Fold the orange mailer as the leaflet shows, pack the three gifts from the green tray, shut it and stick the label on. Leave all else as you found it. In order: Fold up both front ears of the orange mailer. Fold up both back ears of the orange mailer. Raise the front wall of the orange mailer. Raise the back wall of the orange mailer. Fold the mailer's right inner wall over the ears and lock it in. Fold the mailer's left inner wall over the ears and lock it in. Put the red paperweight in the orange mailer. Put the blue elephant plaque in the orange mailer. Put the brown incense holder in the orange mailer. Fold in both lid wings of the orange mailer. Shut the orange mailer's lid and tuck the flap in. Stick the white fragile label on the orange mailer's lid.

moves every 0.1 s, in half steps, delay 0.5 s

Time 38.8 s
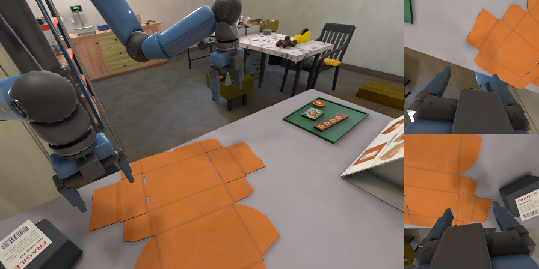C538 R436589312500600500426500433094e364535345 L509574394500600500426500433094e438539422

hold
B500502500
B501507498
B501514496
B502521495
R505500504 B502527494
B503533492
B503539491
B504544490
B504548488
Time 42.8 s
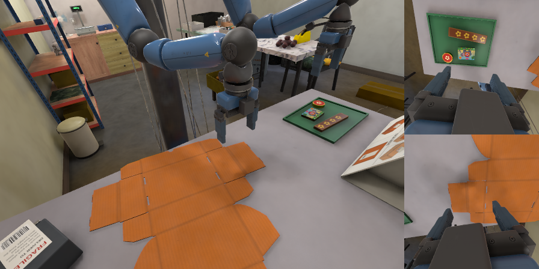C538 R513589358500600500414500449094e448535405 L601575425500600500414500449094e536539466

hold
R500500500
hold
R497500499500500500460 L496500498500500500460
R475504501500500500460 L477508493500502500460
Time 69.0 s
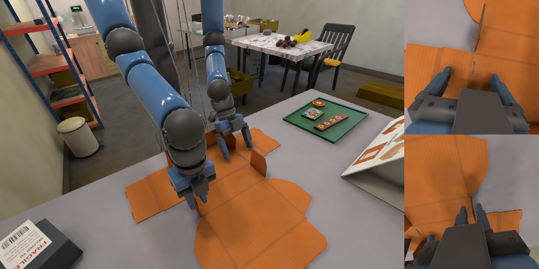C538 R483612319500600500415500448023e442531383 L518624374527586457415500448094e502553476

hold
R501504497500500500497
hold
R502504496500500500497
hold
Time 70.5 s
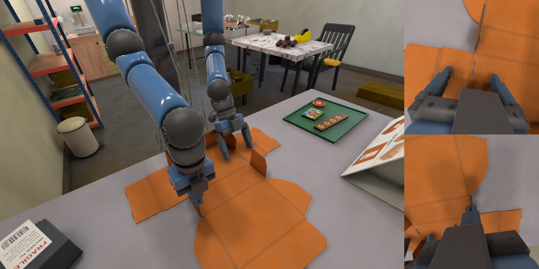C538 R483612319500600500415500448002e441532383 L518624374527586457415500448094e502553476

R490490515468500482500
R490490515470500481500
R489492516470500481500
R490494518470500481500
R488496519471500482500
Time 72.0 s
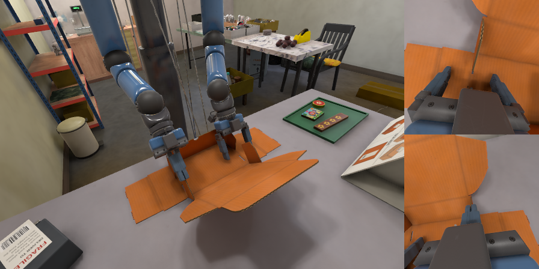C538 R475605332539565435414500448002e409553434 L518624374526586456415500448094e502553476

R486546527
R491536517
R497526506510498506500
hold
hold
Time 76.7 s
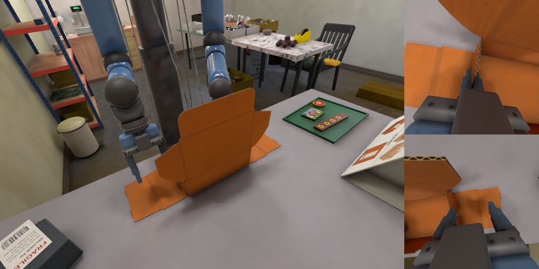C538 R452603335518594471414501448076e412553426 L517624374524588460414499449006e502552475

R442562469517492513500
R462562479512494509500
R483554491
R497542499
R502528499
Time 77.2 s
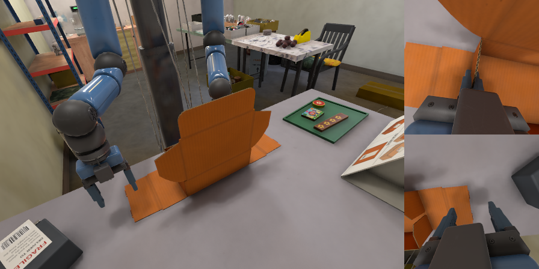C538 R429610323507599491417500445076e413549407 L517624374524588460414499448006e502552475

R501516497
hold
hold
R506506506
R512506512
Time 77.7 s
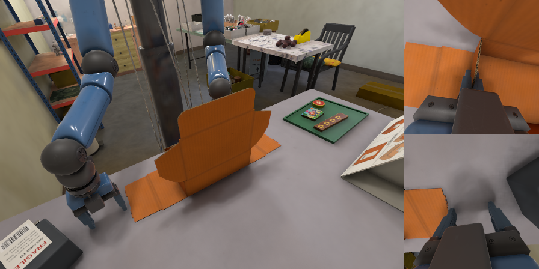C538 R420625318500600500419501441076e413545394 L517624374524588460414499448006e502552475

R517506513
R519506512
R514506508
R511506507
R511500507497500495500
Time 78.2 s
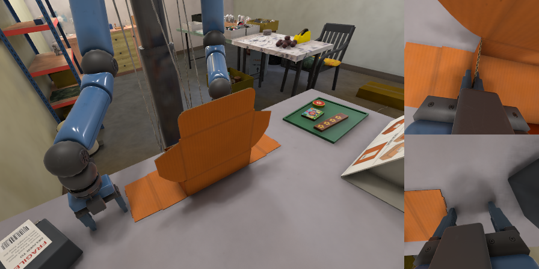C538 R420626319500600500419500442076e413545395 L517624374524588460414499448006e502552475

R511494507490500492500
R513488506483500487500
R514484508475500482500
R515484510471498478500
R518484510471498478500
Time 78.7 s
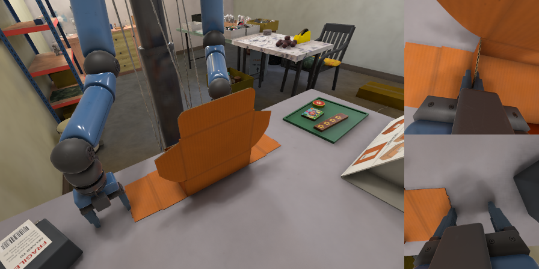C538 R422626320500600499419499442075e413546397 L517624374524588460414499448006e502552475

R519482512472498480500
R522480513472496480500
R527478514473496481500
R528474516475498482500
R527470521490508483500
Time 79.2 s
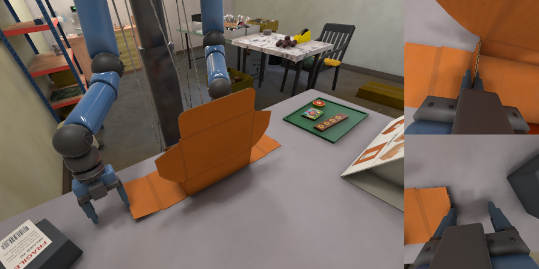C538 R422622320511597479418497443075e411551411 L517624374524588460414499448006e502552475

R526468524505516485500
R530462524507510491500
R535456524
R539458523502500499500
R542462524
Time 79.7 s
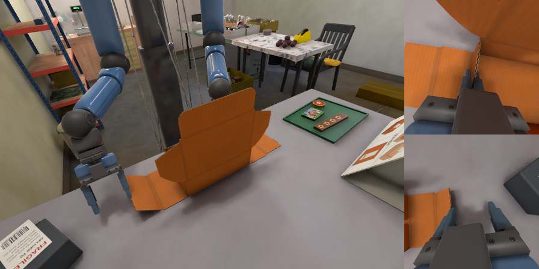C538 R426615322526584452417495445075e409553429 L517624374524588460414499448006e502552475

R548468525502500496500
R550474526505498492500
R554482521510496489500
R559490516516494488500
R565498512520494486500
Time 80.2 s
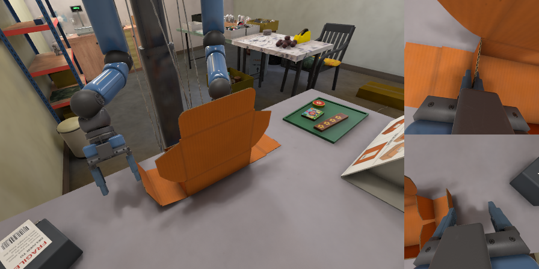C538 R434604329528583452412502452076e409553436 L517624374524588460415499448006e502552475

R564508511520496486500
R563516512519498484500
R560522515518498483500
R553528520515498482500
R547534521512500481500
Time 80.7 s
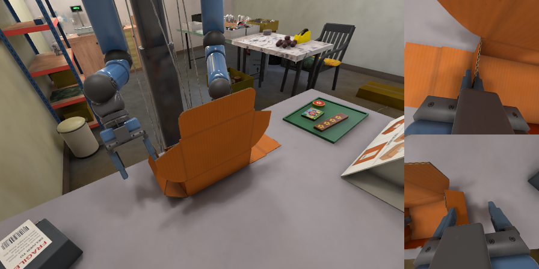C538 R450597336536584460414513450076e409553435 L517624374524588460415499448006e502552475

R543542521512500481500
R536544518512500481482
R519530509510500485500
R506512503506500490500
R505506501
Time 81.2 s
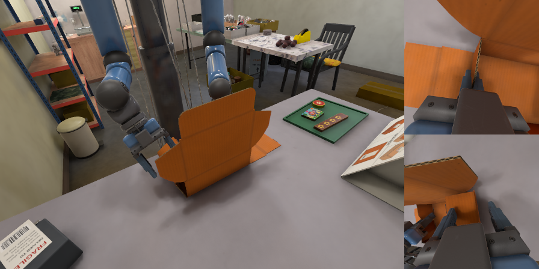C538 R465601341549583474419533452076e410553431 L517624374524588460414499448006e502552475

R505508501497500506492
R508514502492500514500
R508522502489498521490
R505532501488498526490
R506536503487500529490
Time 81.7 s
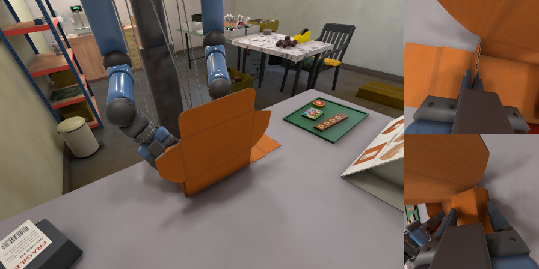C538 R472609345561577481425549456064e410553430 L517624374524588460414499448006e502552475

R504538502485500530500
R505542501485498530490
R502538496484500524488
R506534494484500516490
R505530485481498511500
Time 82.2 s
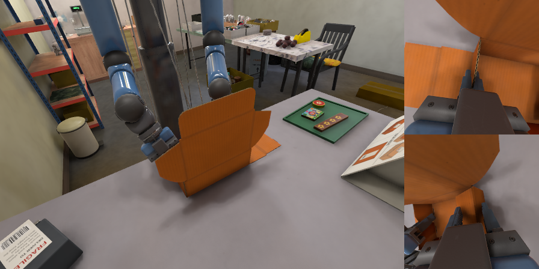C538 R472611345549583473418532452047e410553431 L517624374524588460414499448006e502552474

R506528478479500508490
R502526476483500510490
R498522478487502513500
R498522478
R501520478493504509492
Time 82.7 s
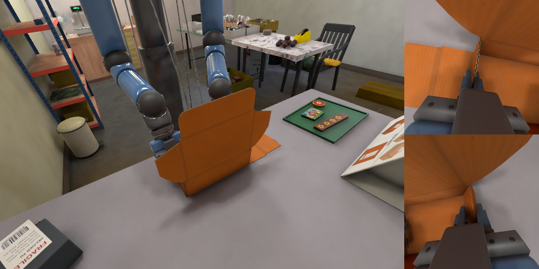C538 R470616343526586457414501449025e410553432 L517624374524588460414499448006e502552474

hold
hold
hold
hold
hold
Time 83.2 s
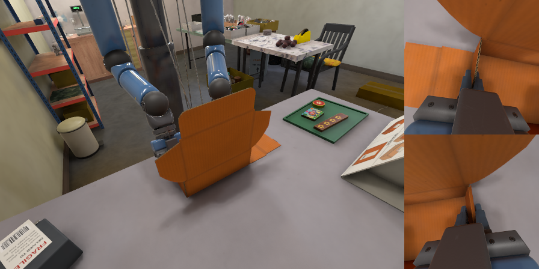C538 R469616342524583450415493448020e409553433 L518624374524588460415500448006e502552474

R502516485489502513500
R500516484486502520510
R500516484484502521509
R500516484485504523500
R500514484487504517500
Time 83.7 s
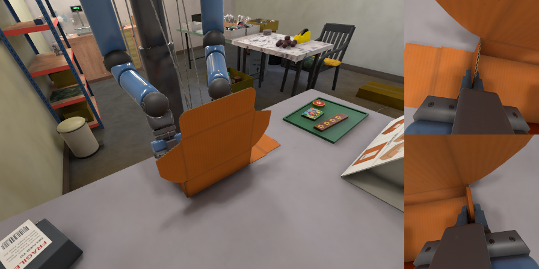C538 R469617341523583450415492448017e409553433 L517624374524588460415500448006e502552474

R497512483
R492502486498502504500
R488502488501500497500
R491510489503500494500
R492520491505502492500
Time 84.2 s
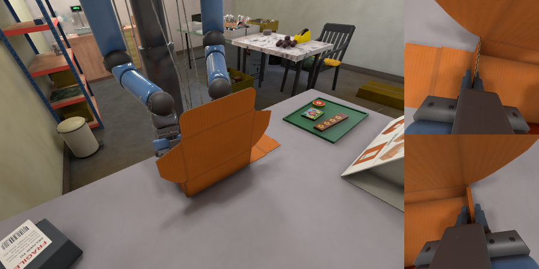C538 R469617341515582444416481449022e410553432 L517624374524588460415500448006e502552474

R496530493505502492500
R497536495506500490500
R503530498510500485500
R505530501514500480500
R504526500507500484500
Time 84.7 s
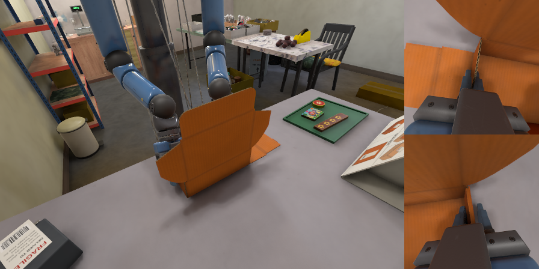C538 R468618339515582444416481449027e410553432 L518624374524588460415500448006e502552474

R500524496500500493500
hold
hold
R488524488488500512500
R481526483483500522500
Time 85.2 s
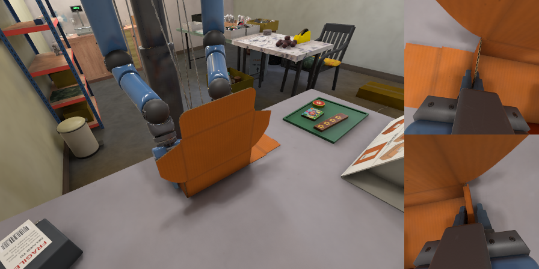C538 R470621340526584452414498449026e410553431 L518624374524588460415500448006e502552474

R485528486486498515500
R490532487493500504500
R499530494503502489500
R505526497508502479500
R504522495504502484500
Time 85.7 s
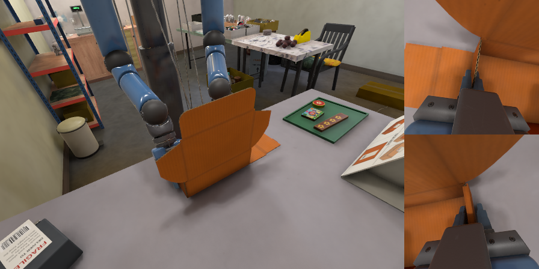C538 R469622340524584451414495450026e410553431 L518624374524588460415500448006e502552474

R500522493
hold
hold
R498516492492500502500
R498510492487500510500
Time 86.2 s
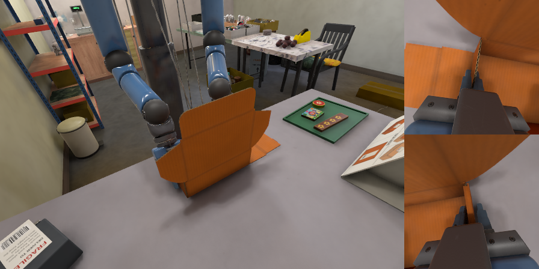C538 R470622341526585453414498449026e411553431 L518624374524588460415500448006e502552474

R498502492484498516500
R499492494483498519500
R500490496484502516500
R500488493487502513500
R501490495492500507497
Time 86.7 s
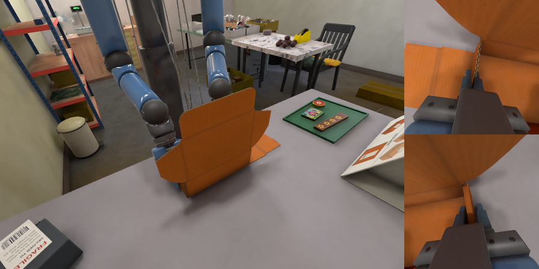C538 R470621340525584452414496449026e410553431 L518624374524588460415500448006e502552474

R502494496497500502496
R501498497498500501509
R503498498498502501490
hold
hold
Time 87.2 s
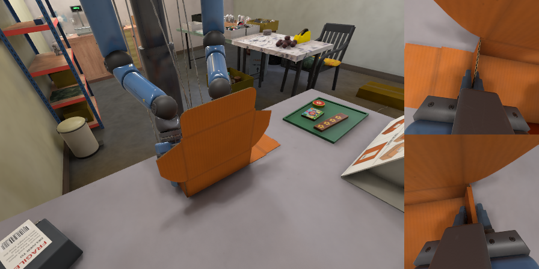C538 R469619340513581443416478450027e410553431 L517624374524588460414499448006e502552475

hold
hold
L501518502501498497500
R501504497496504505500
R501504497499504503494
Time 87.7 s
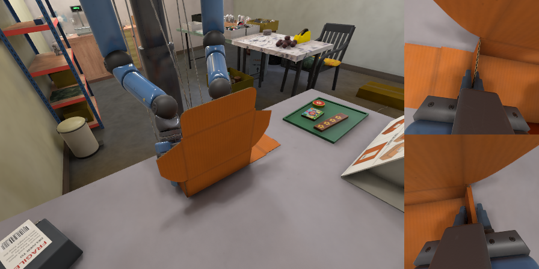C538 R469619340513581443416478450026e410553432 L517624374524588460414499448006e502552475

R501504497499504498500
R501502497501504497500
R501502497501504497500
R501500497499502498500
hold
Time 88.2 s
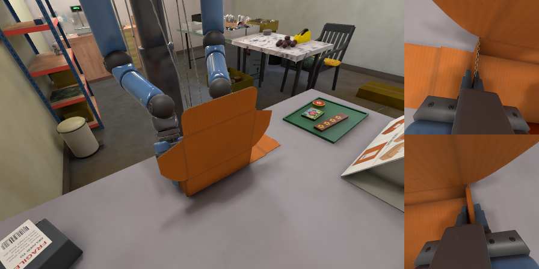C538 R469618340517582445416483449018e410553432 L517624374523588459414499448006e502552475

hold
R500502496493502511500
R497502495490502518511
R497502495488502519500
R494502494489504521500
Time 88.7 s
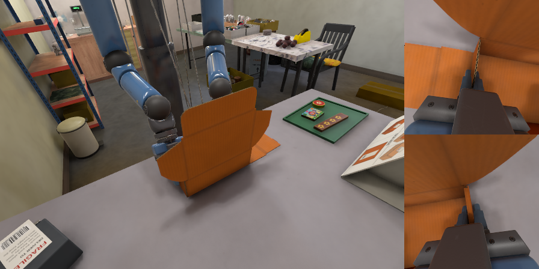C538 R469618340522583448415490448015e410553432 L517624374523588459414499448006e502552475

R493502492490504518500
R490504492
R490500492497504506500
R489498490502502499500
R489508490503502494500
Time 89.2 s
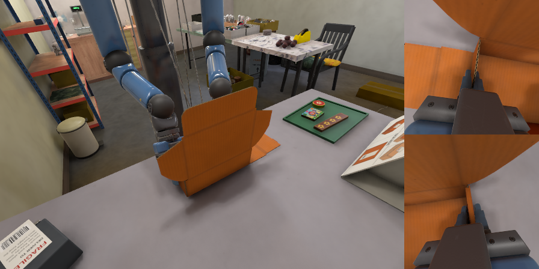C538 R469618340517582445416482449018e410553432 L517624374523588459414498448006e502552475

R492520491504502491500
R496528493507500491500
R498532497507500491500
R503530498510500485500
R508528502513500478500
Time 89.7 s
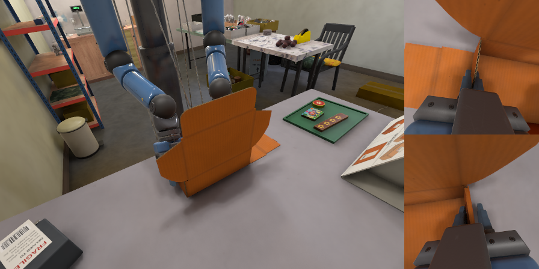C538 R468618339514581444416480450027e410553432 L518624374524588460415499448006e502552475

R504524500509500483500
hold
R499522494
hold
L501504495500500500500
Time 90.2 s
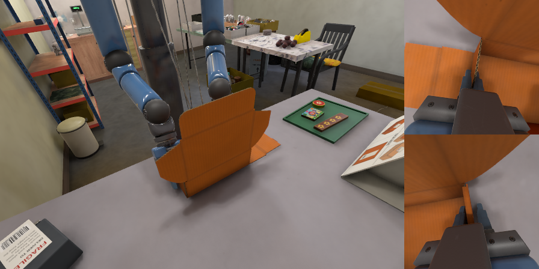C538 R469622340524583450414494449026e410553431 L518624374524588460415500448006e502552474

hold
hold
hold
L500502496
hold
hold
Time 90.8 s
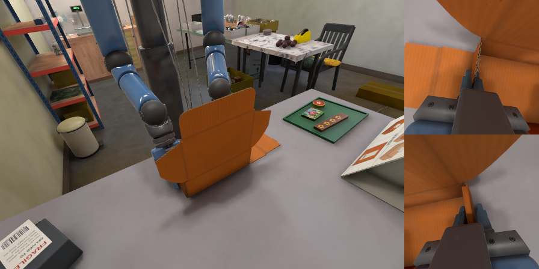C538 R470622340527584453414499450026e410553431 L518624374524588460415500448006e502552474

hold
L501502495500500500508
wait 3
R499522494495500496487
R500520493 L499492498
R501520495 L498474501502500499540
R501518495 L499448498502502499540
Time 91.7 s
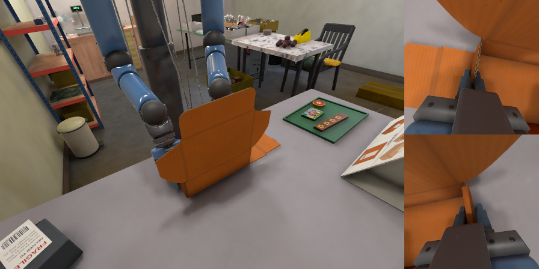C538 R470622340527584453414499450026e410553431 L518624374524588460415500448014e502552474

R501516495 L500422496500502500540
L513420502504502502533
L531436514509502504500
L553464527513500506500
L574492538517500509500
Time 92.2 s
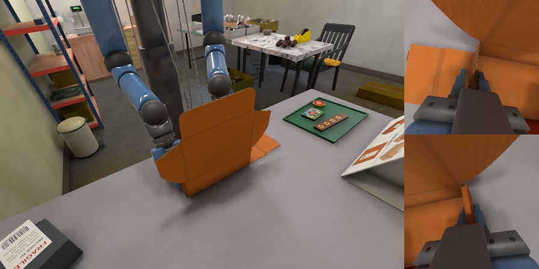C538 R469622340527584453413500450015e410553431 L517619375525588460415500448036e502552476

L584506548521500511500
L585508550521500511500
L584512548521500511500
L582522549523502512500
L579534546523506512500
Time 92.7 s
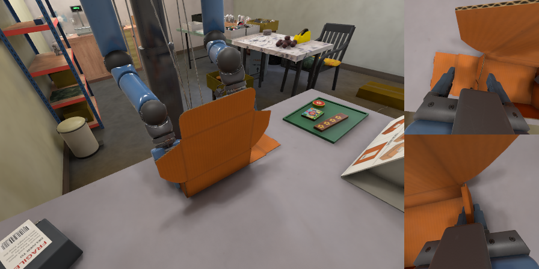C538 R469622340527584453413500450015e410553431 L526603379520592466414500449076e503553478

L573544545523508512500
L564556541522508510500
L552564532519508509500
L533562520515506505500
L513552506
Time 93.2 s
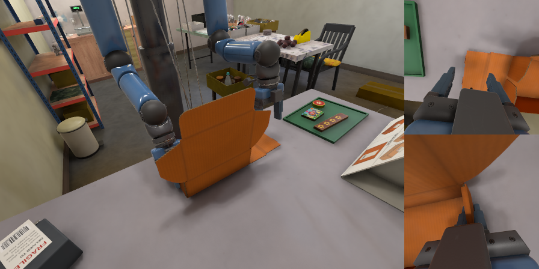C538 R469622340527584453413500450015e410553431 L549606394509598484413500451076e508552475

L502540499
L501526497
L500514496
hold
L500504496
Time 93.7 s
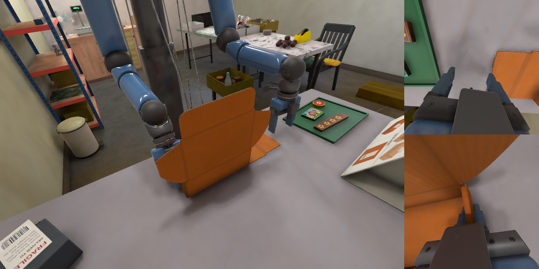C538 R469622340527584453413500450015e410553431 L562622404499600501410500457076e517550467

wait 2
L498504497500498500500
L494504494500496500500
L488504491
L484504489
L487504489
L488504491
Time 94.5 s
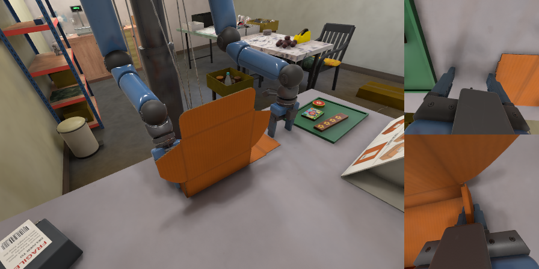C538 R469622340527584453413500450015e410553431 L562626404500600500410500457076e517549466

R504516495 L489500490497500499500
L489492490494500497500
L489486490483500491500
L488484488473502486500
L487484489468502484500
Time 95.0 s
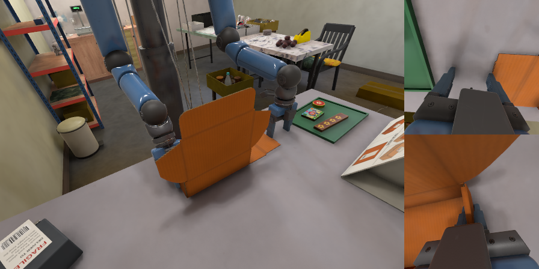C538 R470622340527584453413500450015e410553431 L560626403501600500411501455075e517550466

L487482489468502484500
L486482488468504484500
R501516495496498498500 L482480485469504483500
L479476484470502485500
L475472482472502484500
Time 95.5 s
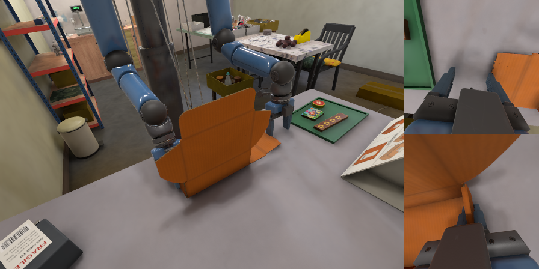C538 R470622340527584453413500450015e410553431 L560624402509599489411503454075e511552474

L472470484477496493500
L470466488485486506500
L469462486494486510500
L464458479499494505500
L461458474
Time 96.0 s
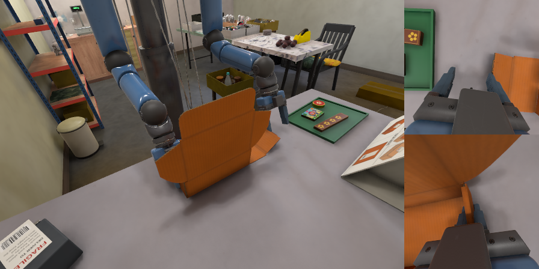C538 R469622340527584453413500450015e410553431 L558617401526588461412505453075e501553490

L460460472
L457466470499502503500
L455472466497500506500
L454478462495502512500
L455486455496504516500
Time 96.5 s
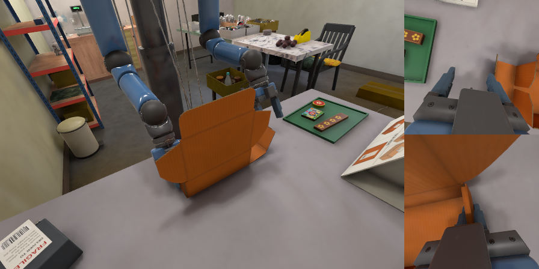C538 R469622340527584453413500450014e410553431 L550607397530583453417499445076e498553496

L458496448496504521500
L458506446497506523500
L458514446496504525500
L457520451496502525500
L456528457493502523500
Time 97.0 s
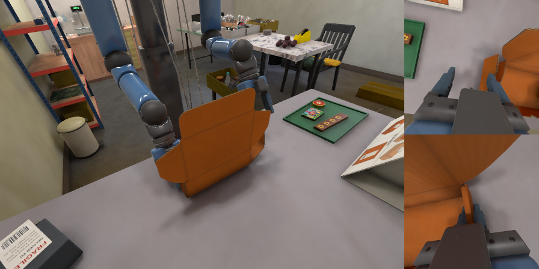C538 R469622340527584453413500450014e410553431 L538597390526583451416494445076e500553494

L457534463491500519500
L459542471490500518500
L463546473490500518482
L474538480491500517500
L487518489492500514500
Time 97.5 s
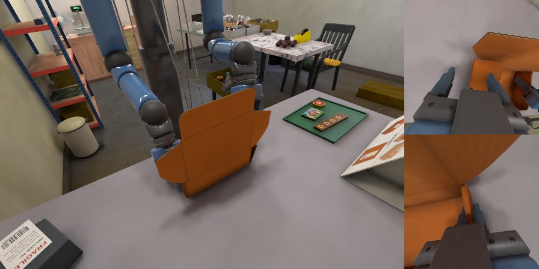C538 R469622340527584453413500450014e410553431 L526598377505585447418473449076e503553485

L496508493
L496506493502500499497
L493514492507500489500
L493522492510502482492
L494532494516502479500
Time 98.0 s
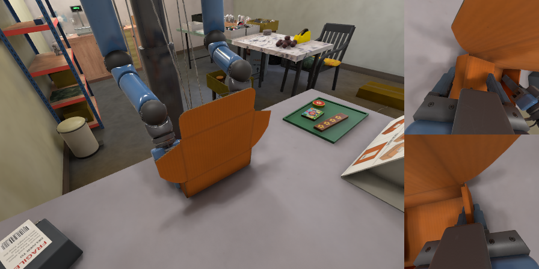C538 R469622340527584453413500450014e410553431 L515608370490579439425454453067e503553482

R504516495 L493536492520500474490
L497538495520500472500
L496542493519502473490
L500540493515500475490
L501536490510500478490
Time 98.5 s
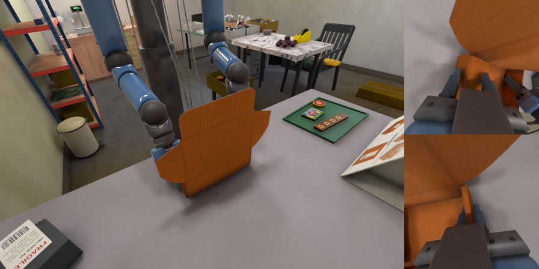C538 R469622340527584453414500450014e410553431 L516610370495580441422460452049e503553482

L509528488503500477500
L513522483498502478490
L518520483499502479500
L520518486502498480500
L519516489504496484500
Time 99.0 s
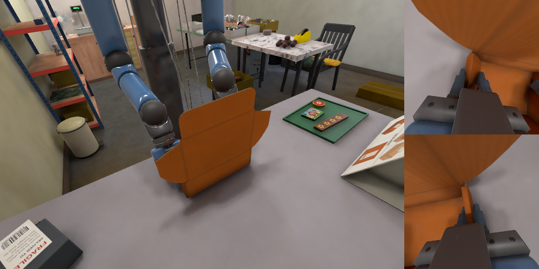C538 R470622340527584453414500450014e410553431 L517616371520587456415493447031e502552474

L517514490504496486492
hold
hold
hold
hold
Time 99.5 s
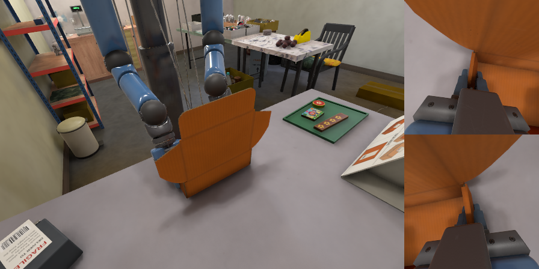C538 R469622340527584453413500450014e411553431 L519617371532584456414506449020e502552474

hold
hold
L513512490507496484500
L513510490510496478510
L511510491511498475500
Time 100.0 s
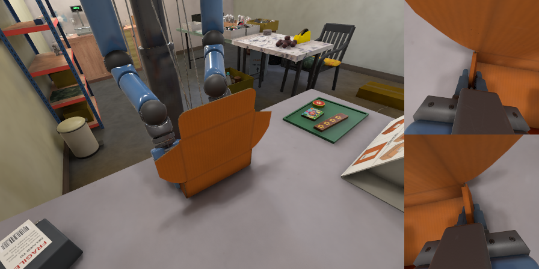C538 R469622340527584453413500450014e410553431 L520617371533584456414508449018e502552473

L511510491511498475500
L512508493509496481500
L512502497
L514500501501498497497
L515500502497498502500
